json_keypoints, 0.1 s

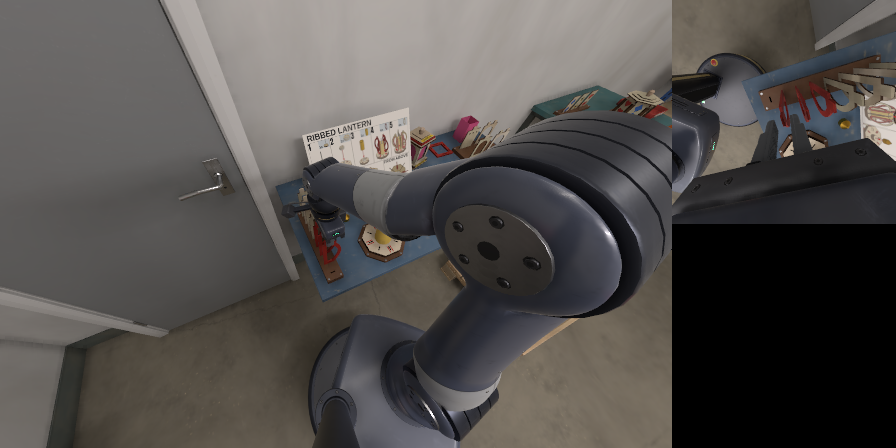R 290 308 183, 0 0 -100, 71 71 0, 21. Base. Camera 7 179 716, 52 19 -83, 35 -94 0
{"arm": {"points": [290.6, 308.2, 302.8, 276.0, 294.1, 182.8, 304.7, 322.7, 182.8]}, "base": [0.0, 0.0, 0.000]}

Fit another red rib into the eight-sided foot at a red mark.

{"arm": {"points": [290.4, 307.9, 283.2, 275.7, 293.8, 163.2, 304.5, 322.4, 163.2]}, "base": [0.0, -0.1, 0.000]}
